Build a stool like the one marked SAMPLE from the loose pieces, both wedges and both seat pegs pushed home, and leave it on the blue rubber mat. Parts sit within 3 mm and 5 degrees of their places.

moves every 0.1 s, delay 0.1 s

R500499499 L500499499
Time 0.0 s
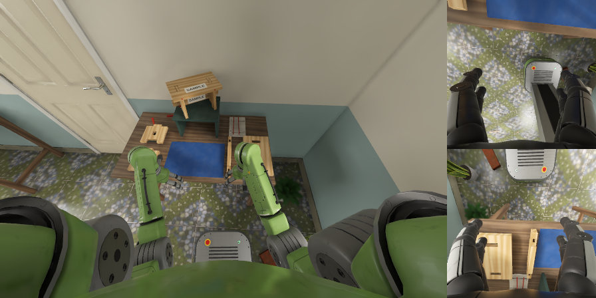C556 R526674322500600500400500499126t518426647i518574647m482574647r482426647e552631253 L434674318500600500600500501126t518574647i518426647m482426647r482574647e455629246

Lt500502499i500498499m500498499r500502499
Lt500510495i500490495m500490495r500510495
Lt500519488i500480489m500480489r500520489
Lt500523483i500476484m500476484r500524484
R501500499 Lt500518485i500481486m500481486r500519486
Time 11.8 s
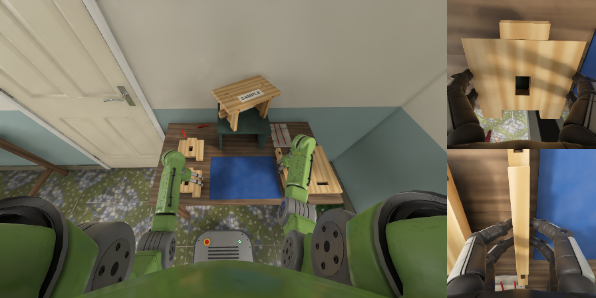C556 R592696347500600500400500498017t518483645i518516645m482517645r482483645e564633276 L453697329500600500600500501126t518587638i518417640m482417640r482587638e454634252

R496478497500498500500 L499485512501501500500t500479508i500535509m500535509r500463511
R489466494500495500500 L500475519502502498500t500481508i500532509m500531509r500466511
R478460489501490500500 L501469522506505494500t500482507i500530509m500530509r500468510
R466461485500483500500 L502470521511511489500i500528508m500528508r500469510
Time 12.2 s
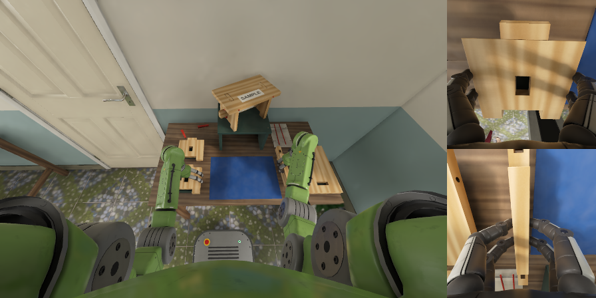C556 R589686346500600500400500494017t518483645i518516645m482517645r482483645e562631272 L453690335502600502600498499126t518587638i518417640m482417640r482587638e454632256

R459469485500476500500 L502474518516516485500t500478508i500534509m500534509r500463511
R456480489499471500500 L503477516519518482500t500471509i500546509m500546509r500452511
R455489493499467501500 L503478516521519480500t500468510i500551509m500551509r500447511
R456493496499465501500 L504479517521520479500t500467510i500553509m500552509r500446511
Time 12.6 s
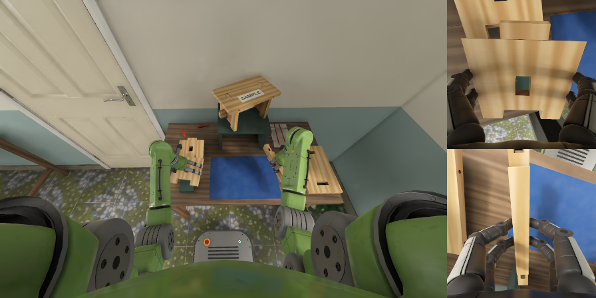C556 R573675341501600501408501460017t518483645i518516645m482517645r482483645e557628267 L455680343526594521594479474126t518587637i518417640m482417640r482587637e453633255

R456495497500464500500 L504479518522521479500m500553509
R456495497500464500500 L506482515521521480500
R456495496500464501500 L508486509521520480500t500468510i500552509m500551509r500448511
R455495496500464501500 L512493500521520479500t500471509i500548509m500548509r500452511
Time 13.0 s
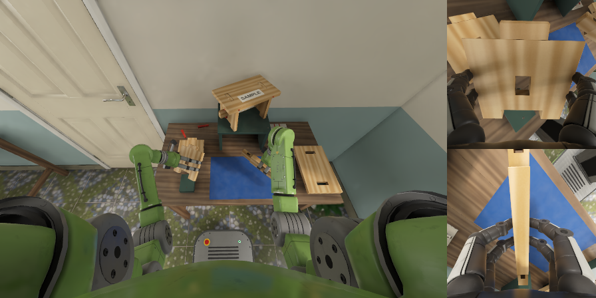C556 R555673340501600501440501420017t518483645i518516645m482517645r482483645e553627264 L458671350560573533573468440126t518587638i518417640m482417640r482587638e449634259

R452496496500466501500 L515501491521520479500t500475508i500542509m500542509r500457511
R447497497500467500500 L518506486521520479500t500478508i500538509m500538509r500462511
R449497498500472500500 L520509483521520479500t500480508i500534510m500534510r500465511
R456498498500479501500 L521510483521520479500t500481507i500532509m500532509r500467511
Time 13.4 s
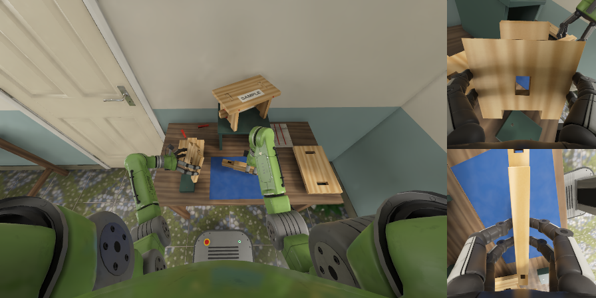C556 R534672339501600501485501401017t518483645i518516645m482517645r482483645e549625265 L466671347586542529543472414126t518587638i518417639m482417639r482587637e447636262

R469498499500486501500 L522510484521520480500i500531509m500531509r500468511
R485499499 L521509485520520481500t500479508i500534509m500534509r500464511
L518506487516517484500t500472509i500546509m500546509r500453511
R501500499500500501500 L513504490511511489500t500468510i500552509m500552509r500447511
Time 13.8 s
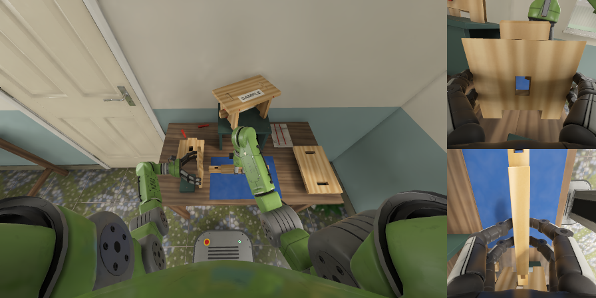C556 R524672339501600500501500400017t518483645i518516645m482517645r482483645e548625267 L475675340599509510510492401126t518587637i518417640m482417639r482587637e443636272

L508501494506506494500t500467510i500553509m500553509r500446511
L504500496503503498500
R501498498 Li500553508
Lt500468510i500552509m500552509r500448511
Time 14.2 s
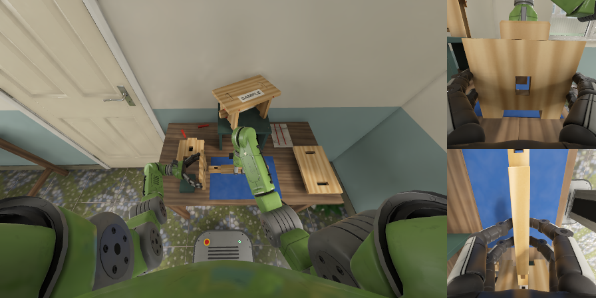C556 R524672339500600500502500400017t518483645i518516645m482517645r482483645e547625266 L477676338600500502502500400126t518587638i518417640m482417640r482587638e441636276

L500499499t500471509i500548509m500548509r500452511
Lt500474508i500543509m500543509r500456511
Lt500477508i500538509m500539509r500461511
Lt500479508i500535509m500535509r500464511
Lt500481507i500533509m500533509r500467510
Lt500482507i500531509m500531509r500468510
L501499499500500499500t500479508i500534509m500534509r500465511
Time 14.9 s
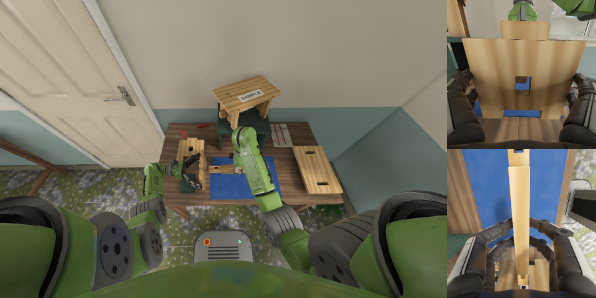C556 R524672339500600500502500400017t518483645i518516645m482517645r482483645e548625267 L477676338600501502502500400126t518588637i518417640m482417640r482588637e442636276

Lt500472510i500546509m500546509r500453512
R501499499 L501498499t500468510i500551508m500551508r500448511
Lt500467510i500553508m500553508r500446511
hold
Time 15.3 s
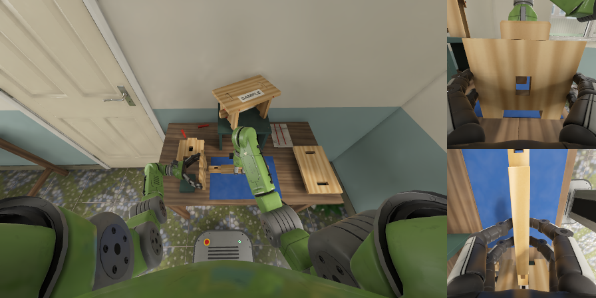C556 R524672339500600500502500400017t518483645i518516645m482517645r482483645e548625266 L477676338600500502502500400126t518587637i518418640m482418640r482588637e442635276

hold
L503499499
L506499500501500501500t500470510i500549509m500549509r500449512
L510500500t500472509i500545509m500545509r500454511
L512499501t500475509i500540510m500540510r500458512
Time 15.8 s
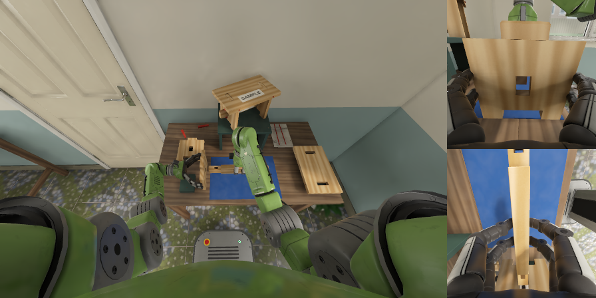C556 R524672339500600500502500400017t518483645i518516645m482517645r482483645e548625267 L478676338600500502502500400126t518587637i518418640m482418640r482588637e442636276

L512500500t500478508i500536509m500537509r500462511
L510499499t500479508i500534509m500534509r500464511
L507499498t501481507i500532509m500532509r500466511
Rt500524487i500465479r500535480 L505499499t501478508i500535509m500535509r500463511
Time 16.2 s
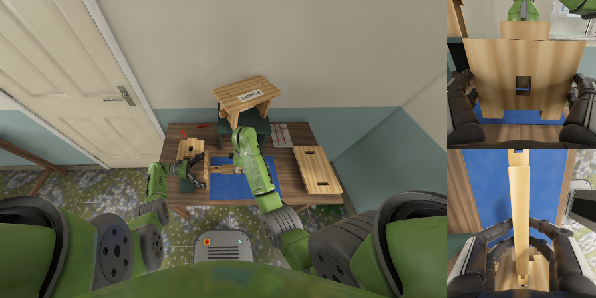C556 R524672339500600500502500400017t518483645i518516645m482517645r482483645e548625266 L483676338600501502502501400126t518588637i518417640m482417640r482588637e444636275

L503499499t500474509i500541509m500541509r500457512
Lt500469510i500550509m500550509r500448512
Lt500467510i500552508m500552508r500446511
Rt500525487i500463478m500463478r500537479
L501499499i500553508m500553508r500446511
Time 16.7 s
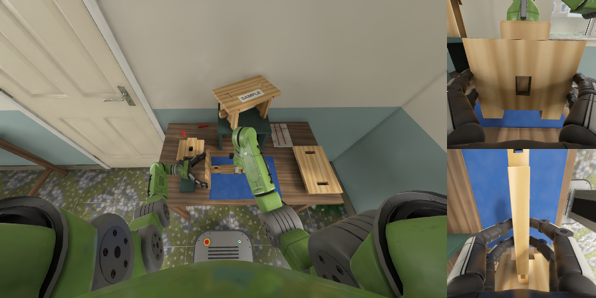C556 R524672339500600500502500400017t518483645i518516645m482517645r482483645e548625267 L484676338600501502502501400126t518587637i518417640m482417640r482588637e444637274

L506499499
L512499499t500470510i500549509m500550509r500449512
L519499499t500473509i500545509m500545509r500454511
L525499499t500476508i500540509m500540509r500458511
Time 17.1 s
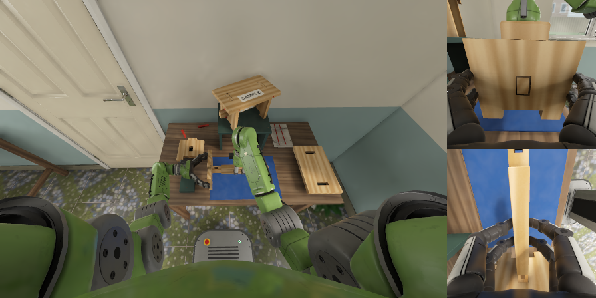C556 R524672339500600500502500400017t518483645i518516645m482517645r482483645e548625266 L488676339600501502502501400126t518587637i518417640m482417640r482588637e446637273

L525499499t500478508i500536509m500536509r500462511
L522499499t500480508i500534509m500534509r500465511
L515500499i500533509m500533509r500466511
L508499499t500477509i500537510m500537510r500461512
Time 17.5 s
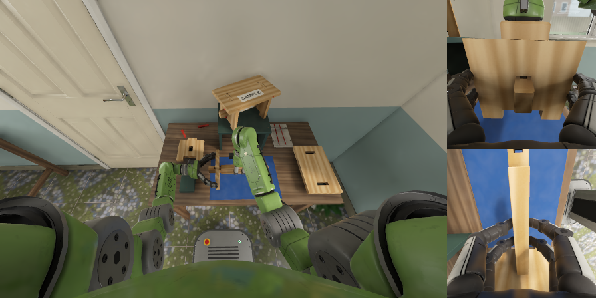C556 R524672339500600500502500400017t518483645i518516645m482517645r482483645e547625267 L497676339600501502502501400126t518588637i518417640m482417640r482588637e449638272

Lt500475509i500541509m500541509r500457512
L501499499t500470510i500548509m500548509r500450512
Lt500468510i500551508m500552508r500446511
Lt500467510i500552508
Lt500476508i500539509m500540509r500459511
L500499499501500500500t500492504i500513505m500513505r500487506
Lt500501500i500499500m500499500r500501500
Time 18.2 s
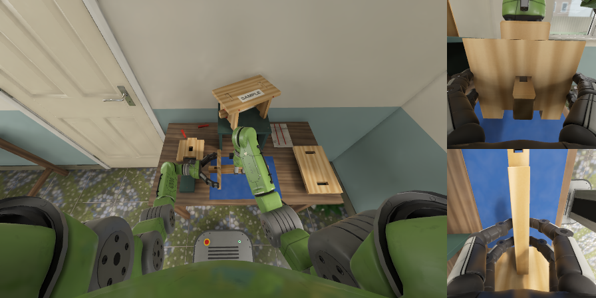C556 R524672339500600500502500400017t518483645i518516645m482517645r482483645e548625267 L498676339600501502502501400126t518587637i518417640m482417640r482588637e449638271

Lt500501499i500499499m500499499r500501499
Lt500501499i500498499m500498499r500502499
Lt500502498i500498499m500498499r500502499
Lt500506495i500493497m500493497r500506497
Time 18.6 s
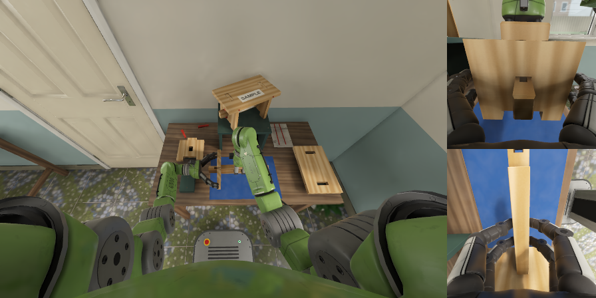C556 R524672339500600500502500400017t518483645i518516645m482516645r482483645e548625267 L498676339600500502502502400126t518590636i518414638m482415638r482591635e449638272

Lt500506495i500491496m500492496r500506497
L499499498t500504497i500492496m500492496r500503498
L492499498i500495497m500495497
L482499499500500501500m500497498
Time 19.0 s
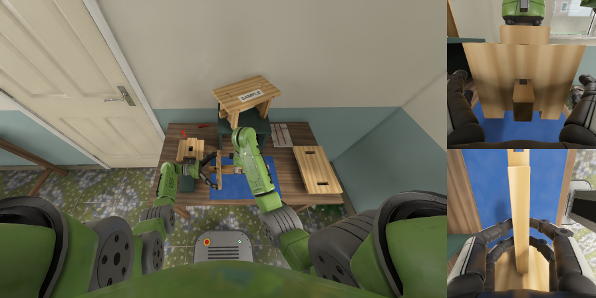C556 R524672339501600500502500400017t518483645i518516645m482516645r482483646e547625267 L498676339600501502502502400126t518596631i518406635m482407635r482596633e449638271

L466499501498499502500
R500498499500501501500 L456498503496497503500i500499499m500499499r500501499e486498503
R500498499500504501500e500497500 L459496508491492508500e491501502
R500498499500509501500 L469493515486487513500e499502483
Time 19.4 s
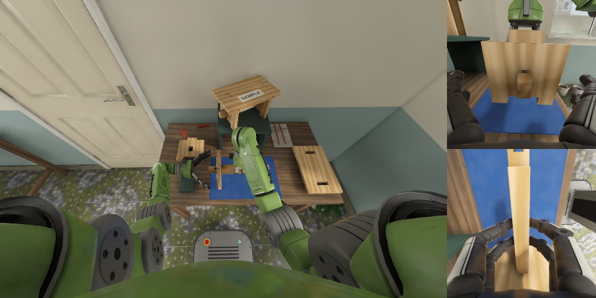C556 R524672339500600500500500400017t518483645i518516645m482517645r482483646e548624266 L483675340600504505505498400126t518596631i518404633m482404633r482595633e445637272

R501498498500519500500 L478491520482482518500e505501478
R501499498500528500500 L484492522480480520500
R501498498500533501500 L486490524480479520500
R500499499501535501500 L486491525480479520500
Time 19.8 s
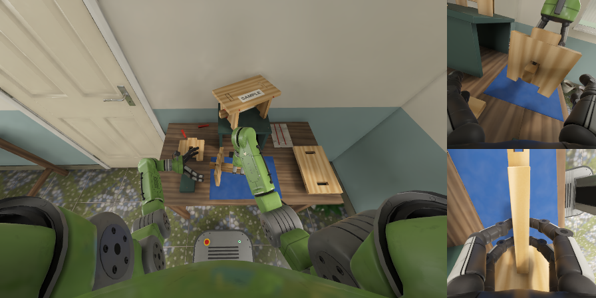C556 R524672339501600500471500404017t518483645i518516645m482516645r482483646e547626267 L474674349591533524533477408126t518596631i518404633m482404632r482595633e447637264

R500499500501535501500 L485492525480479520500
R500499500500535501500 L485493525480479521500
R501498499500536501500 L486496525480479521500
R501498499500536501500 L486500526480479521500
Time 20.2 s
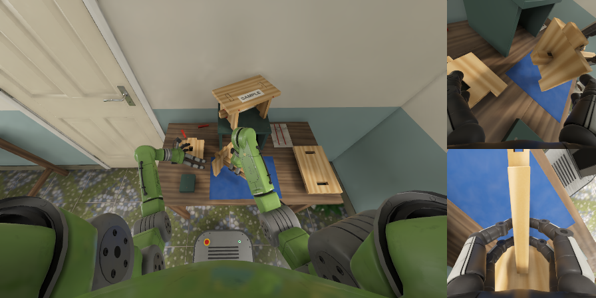C556 R524673339500600500428500431017t518483645i518516645m482517645r482483646e547628267 L467672360568565534565467432126t518596631i518404633m482404632r482595633e449634267

R501498499500535500500 L487504526479479521500
R500499499500535500500 L487506526479479521500
R500498499501532500500i500464479 L486507527479479521500
R500499499501528501500 L486507526479479521500
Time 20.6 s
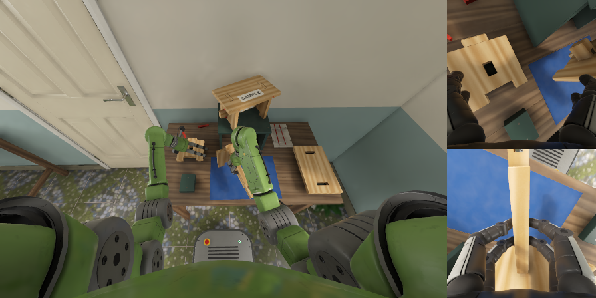C556 R524673338501600499403500474017t518483645i518516645m482516645r482483646e547630268 L460675372537589527590474464126t518596631i518404633m482404632r482595633e450627282

R500498499501519501500 L487507526480480520500
R501498498501511500500 L488507524482482519500
L491504517486486515500
L494501509491491510500
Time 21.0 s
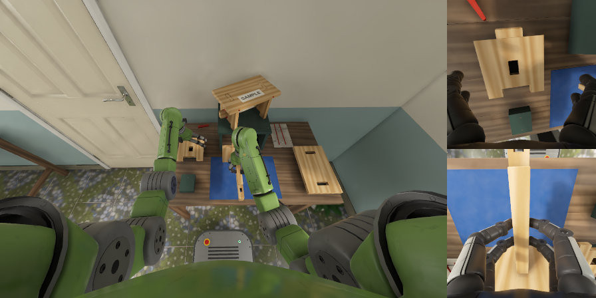C556 R524673338500600500400500499017t518483645i518516645m482516645r482483646e547631267 L454678382507600506600494495126t518596631i518404633m482404632r482595633e453614302

L497501502496496505500
L499500500498499502500
hold
hold
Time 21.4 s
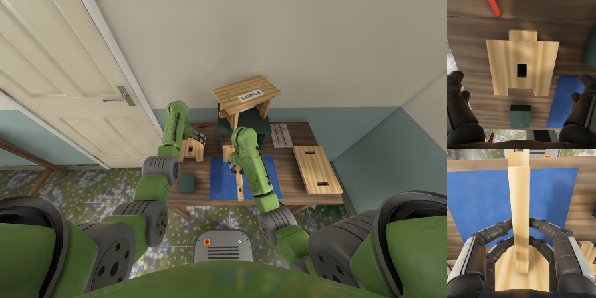C556 R524673338500600500400500498017t518483645i518516645m482517645r482483646e547631267 L452679384500600500600500501126t518596631i518404633m482404632r482595633e454611306

R500499500
hold
hold
hold
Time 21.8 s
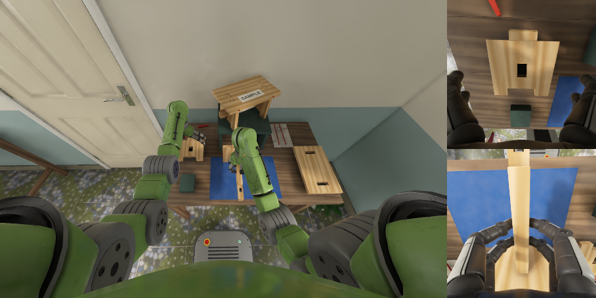C556 R524673338500600500400500498017t518483645i518516645m482517645r482483646e547631268 L452679384500600500600500501126t518596631i518404633m482404632r482595633e454611306

L500510498
L500521498
L500532498
L500534499501500500500
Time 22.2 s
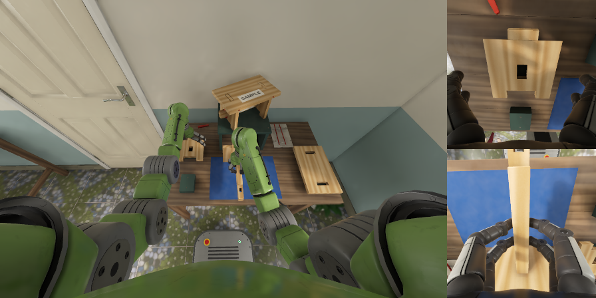C556 R524673338500600500400500498017t518483645i518516645m482517645r482483646e547631268 L452685384500600500600500501126t518596631i518404633m482404632r482595633e454613307

L500530498
L500521498
L500513498
L500507498
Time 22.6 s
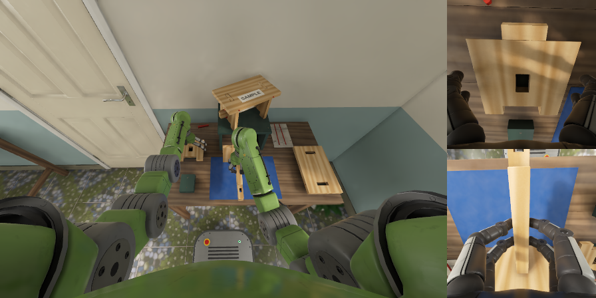C556 R524673338500600500400500498017t518483645i518516645m482517645r482483646e547631267 L452696383500600499600500501126t518596631i518404633m482404632r482595633e454614308

L500502499
hold
hold
hold
L500499498t500495505i500505503m500506504r500494504
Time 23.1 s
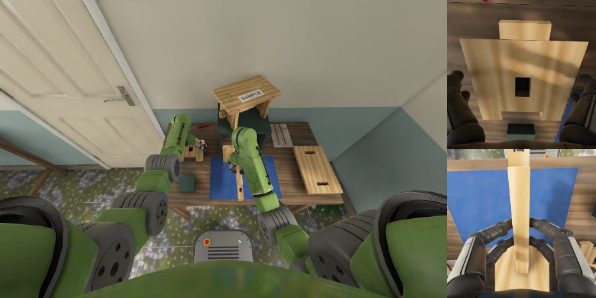C556 R524673338500600500400500498017t518483645i518516645m482517645r482483646e547631267 L452698383500600500600500501126t518596631i518404633m482404632r482595633e454614308

Lt500489509i500511507m500512508r500488508
Lt500488509i500511507m500512508
Lt500494504i500509506r500499501
Lt500499500i500502501m500503502r500498501
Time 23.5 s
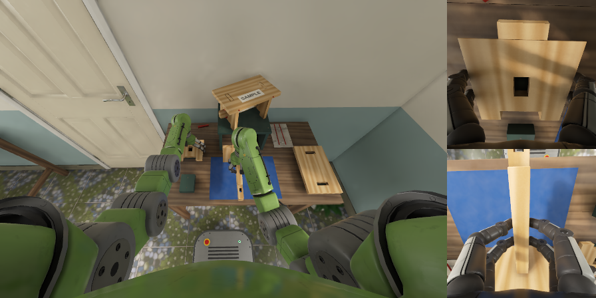C556 R524673338500600500400500498017t518483645i518516645m482517645r482483646e547631268 L452697383500600500600500501126t518588638i518412638m482412638r482589638e453614308

Lt500488505i500521508m500522509r500478509
Lt500474510i500540512m500542512r500457513
Lt500465511i500553511m500555511r500444512
Lt500464510i500554510m500556510r500443511
hold
Li500553510m500555510
Lt500466510i500552510m500554510r500445510
Lt500467510i500551511m500553511r500447511
R500498499500503500500 L500497498t500471509i500544511m500546511r500453511
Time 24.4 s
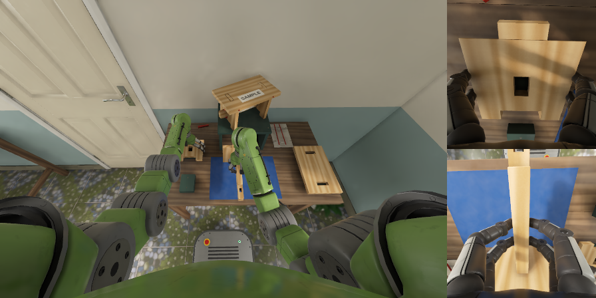C556 R524673338500600500400500498017t518483645i518516645m482517645r482483646e547631268 L452697384500600500600500501126t518586639i518415639m482415639r482586639e454614309

R500498499501507500500 L500492498t500475509i500538511m500540511r500459511
R500497499501514500500 L501481498502501499500t500478508i500533510m500535510r500464511
R500497498501523500500 L502470495504503497500t500481507i500529510m500531510r500468510
R500497498501530500500 L502467487508508493500t500482507i500527509m500529510r500470510e495517469
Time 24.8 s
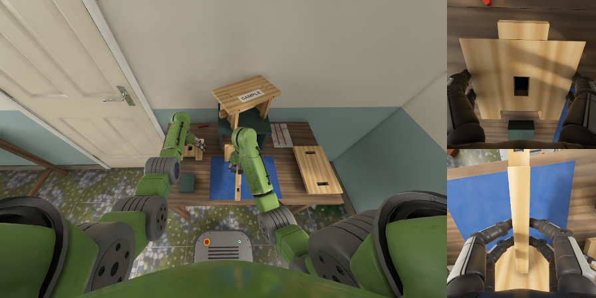C556 R524673338500600499402500518017t518483645i518516645m482517645r482483646e547632267 L452691382502600503600498499126t518586639i518414639m482414639r482586639e453616303

R501498498501534500500 L503470479513513487500i500527510e491525456
R500497499502535500500 L504475473517517483500t500478508i500533511m500535511r500464511e488527449
R500498499501535499500 L504477471519520481500t500472509i500542511m500544511r500455511e489523450
R500498499501534499500e499500501 L505478471520521480500t500468510i500548511m500551511r500449511e490520455
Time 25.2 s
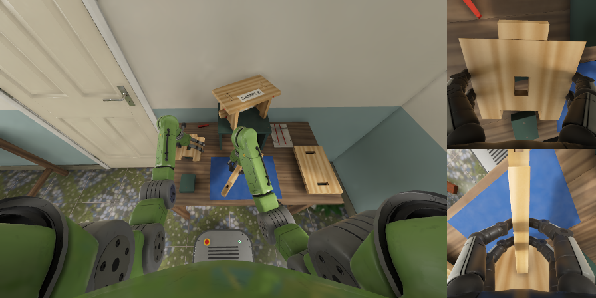C556 R524672338500600500418500557017t518483645i518516645m482517645r482483646e547633268 L454681375521596519596483479126t518586639i518414639m482414639r482586639e451624289

R500498499501534499500 L505479472520520479500t500466510i500552511m500554511r500445511
R500498499501534500500 L506481472520520479500t500465510i500553510m500556510r500444510
R501498500501535500500t500524488r500537478e500499501 L507483472520520479500t500466510i500552511m500555511r500445511
R501498500501533499500 L510488473520521480500t500469510i500548511m500551511r500449511e496508481
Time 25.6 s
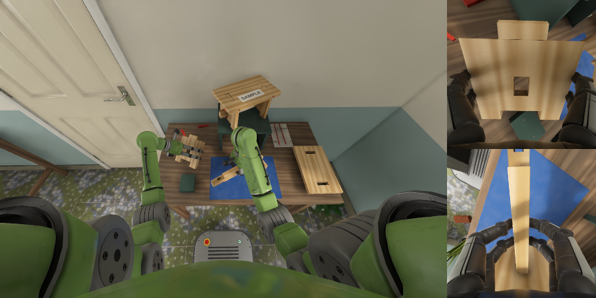C556 R524672338500600500461500592017t518483645i518516645m482517645r482483646e547634269 L458672363558574534575468442126t518585639i518414639m482414639r482585639e447632269

R501498499501531499500e500496499 L513495473520521480500t500472509i500544511m500546511r500454511e497511486
R500499498501526499500 L517503473520520479500t500475508i500539511m500542511r500458511
R500498499501517499500 L519506474520520479500t500478508i500534511m500537511r500463511
R500499499500509499500 L520510474520520479500t500480508i500531511m500533511r500466511
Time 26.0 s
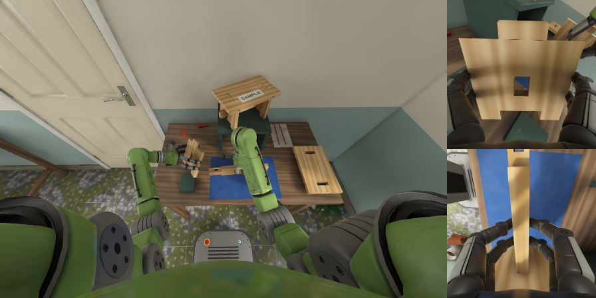C556 R524672338501600500496500600017t518483645i518516645m482517645r482483646e547634269 L465672352584545530546472416126t518585639i518414639m482414639r482586639e446636264

L520509475520520479500t500480507i500530510r500467510
L521509475520520480500t500481507m500532510r500468510
L520509476519519481500t500480508m500533511r500467511
L517507479516516484500t500474509i500540511m500543511r500457511
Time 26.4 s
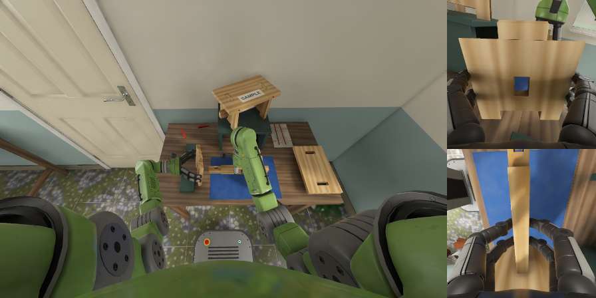C556 R524672338501600500499500600017t518483645i518516645m482517645r482483646e547634269 L473675343597516515518487402126t518585639i518414639m482414639r482586639e444637267

L512504486511512489500t500469510i500547511m500550511r500450511
L507502492506507494500i500548511m500551511r500449511
L504500496t500468510i500548511m500551511
L502499497501501499500
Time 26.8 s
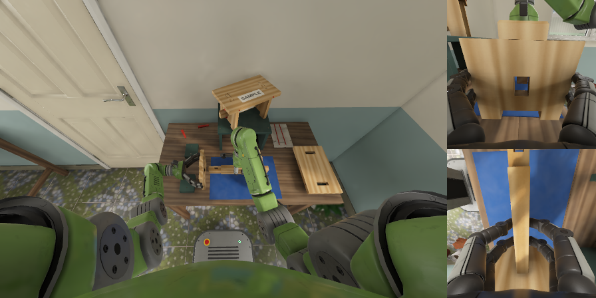C556 R524673338501600500499500600017t518483645i518516645m482517645r482483646e547634268 L477676338600500502502500400126t518585639i518414639m482414639r482586639e442636275

Lt500469509i500547511m500550511r500450511
Lt500471509i500544511m500547511r500453511
Lt500473509i500541511m500544511r500455511
Lt500474509i500539511m500542511r500457511
Lt500476508i500537511m500541511r500459511
Lt500477508i500535511m500539511r500461511
L502499498t500478508i500533511m500537511r500463511
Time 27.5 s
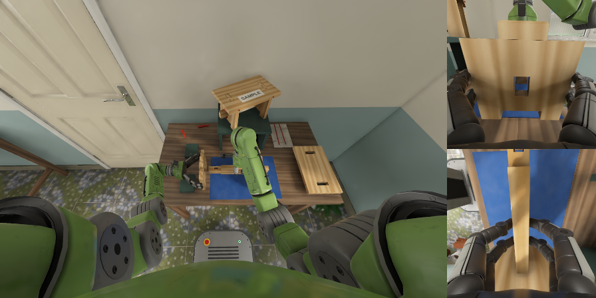C556 R524673338501600500499500600017t518483645i518516645m482517645r482483646e547634269 L477676337600500502502500400126t518585639i518414639m482414639r482586639e442636276

L505500498m500536511r500464511
L508500499499501499500
R501498499 L511500499
L512500500t500477508i500535511m500539511r500461511
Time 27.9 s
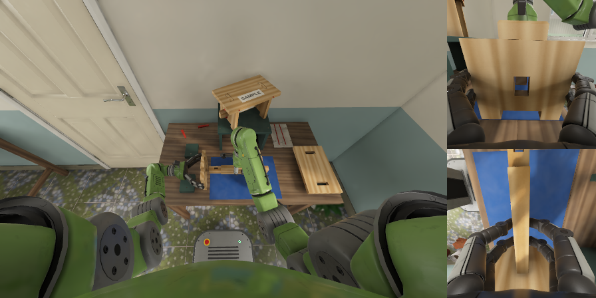C556 R524672338501600500499500600017t518483645i518516645m482516645r482483646e547634269 L480676338600499501501499400126t518586639i518414639m482414639r482586639e442636276

L511500499t500475509i500537511m500541511r500459511
L509499499500500500500t500474509i500539511m500543511r500457511
L507499498t500470509i500546511m500550511r500450511
L505499499t500469510i500547511m500551511r500449511
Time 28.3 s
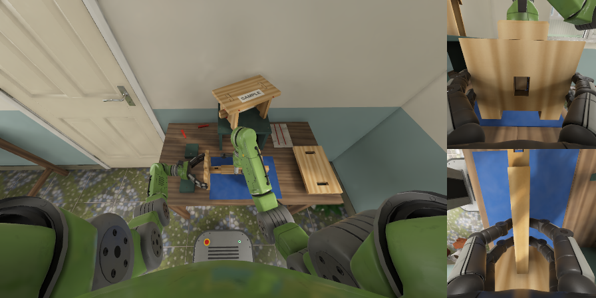C556 R524672338501600500499500600017t518483645i518516645m482516645r482483646e547634269 L484677338600499501501499400126t518585639i518414639m482414639r482586639e444637275

L502499499
hold
Lt500471509i500544511m500548511r500452511
Lt500473509i500541511m500545511r500455511
L503499499t500475508i500537511m500541511r500459511
L508499499t500476508i500536511m500540511r500460511
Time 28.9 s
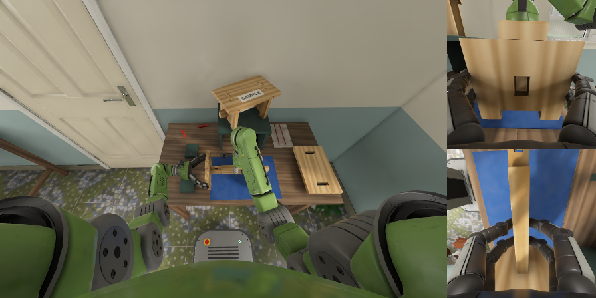C556 R524672338502600500499500600017t518483645i518516645m482517645r482483646e547633269 L485677338600499501501499400126t518585639i518414639m482414639r482586639e445637275

L515499499t500477508i500535511m500539511r500461511
L521499499i500534511
L524499498
L523498498t500478508m500538511r500462511
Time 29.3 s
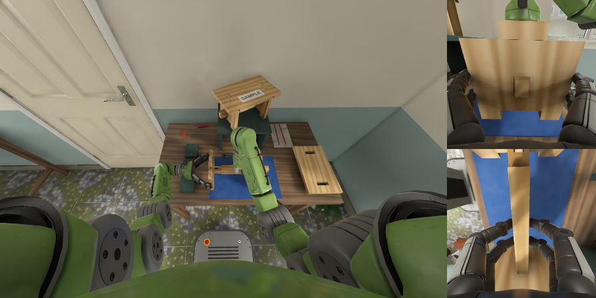C556 R524672338502600500499500600017t518483645i518516645m482516645r482483646e547633269 L490677338600499501501499400126t518585639i518414639m482414639r482586639e447638274

L518498499
L511499499
L505499499
L502499499t500476509i500536511m500541511r500459511
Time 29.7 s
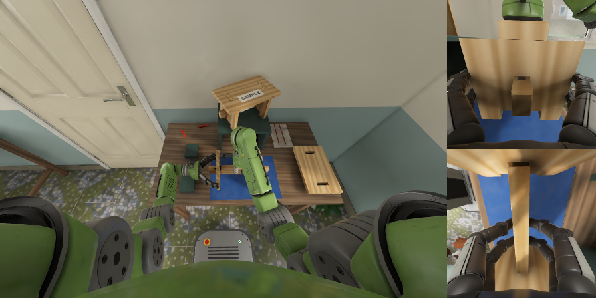C556 R524672338501600500499500600017t518483645i518516645m482517645r482483646e546633269 L497677338600499501501499400126t518585639i518414639m482414639r482586639e449639272

Lt500475509i500537511m500542511r500458511
Lt500474509i500538511m500543511r500457511
hold
Lt500487506i500519508m500521509r500479509
Lt500501500i500500501m500500501r500500501
Lt500501499i500499499m500499499r500501499
Lt500501499i500499499m500499499r500501499
Lt500501498i500499498m500499498r500501498
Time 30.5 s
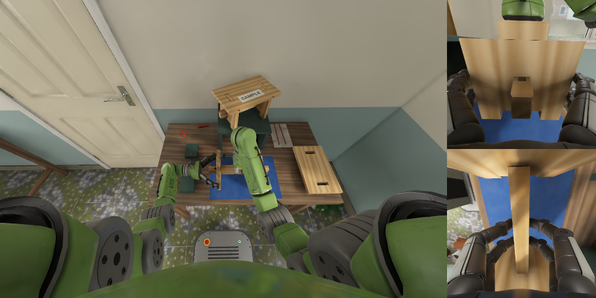C556 R524672338501600500499500600017t518483645i518516645m482517645r482483646e547634269 L498677338600499501501499400126t518588638i518412638m482412638r482588638e449639272

Lt500502498i500498498m500498498r500502498
Lt500509493i500491495m500491495r500509495
Lm500493496r500508496
L496500498t500505496i500495497m500495497r500505497
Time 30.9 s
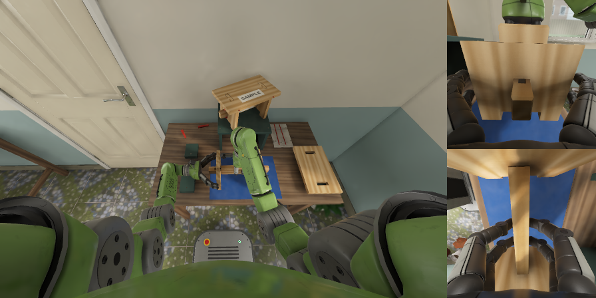C556 R524673338502600500499500600017t518483645i518516645m482516645r482483646e546634269 L498676338600499501501499400126t518593633i518406634m482406634r482594634e449639272

L487500498
R500498499 L474500499
R500499499 L462499499
R500503501501500501500 L461500499
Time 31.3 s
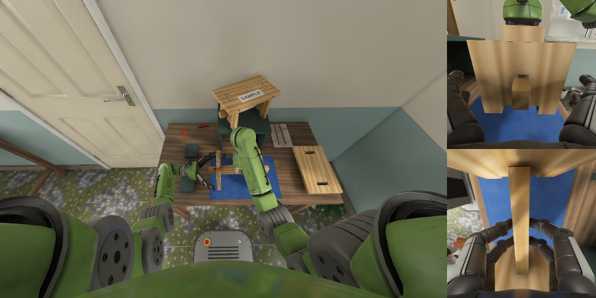C556 R524673338502600500499500600017t518483645i518516645m482516645r482483646e546634269 L490677338600499501501499400126t518596631i518404633m482404633r482596632e446638274

R500508504 L472500499
R501513506 L486500498
R502517507 L496499499
R503515506501500501500
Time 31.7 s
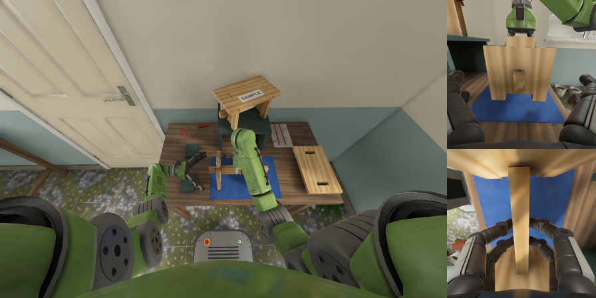C556 R524678340501600500499500600017t518483645i518516645m482517645r482483646e547636270 L480677338600499501501499400126t518596631i518404633m482404632r482596632e443636276

R502510503
R501505501
R500502500
R500500499 L500499498
